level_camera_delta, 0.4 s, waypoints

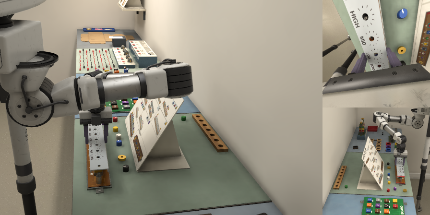R -211 597 1101, 0 100 -1, 98 1 21, 56. Base. Camera 670, 2 39 92, 100 -4 0

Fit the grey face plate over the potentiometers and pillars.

R500510500500501499490 B500500500
